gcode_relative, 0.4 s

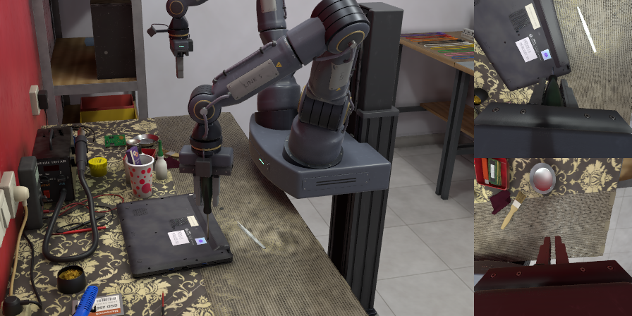R 342 -377 233, 0 0 -100, 0 -100 0, 8. L 389 358 150, 0 0 -100, -94 35 0, 26. Base. Camera 588 1452 747, -22 -89 -41, -97 23 1

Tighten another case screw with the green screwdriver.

T1 G91 G1 X0.0 Y0.0 Z0.0 A0.0 B0.0 C0.0 S8.8
T2 G91 G1 X19.7 Y-17.8 Z0.3 A0.2 B0.0 C46.8 S0.0
